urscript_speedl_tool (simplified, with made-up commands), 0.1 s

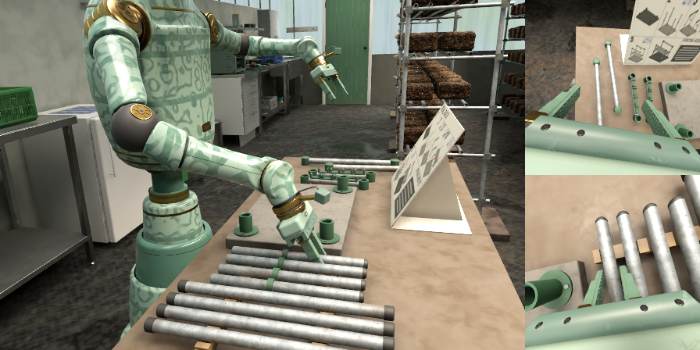R 105 457 820, 46 88 -13, -28 0 -96, 27. L 269 206 1579, 50 81 -31, -52 0 -85, 110. Base. Camera 483, -1 30 95, 100 4 0

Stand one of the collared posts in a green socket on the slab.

right: speedl(in_tool([-0.006, -0.007, 0.006, 0.00, 0.00, 0.00]), a=5)
right: rq_move(255)
left: speedl(in_tool([0.000, 0.000, 0.000, 0.00, 0.00, 0.00]), a=5)
left: rq_move(0)
set_base([0.000, 0.000, 0.00])
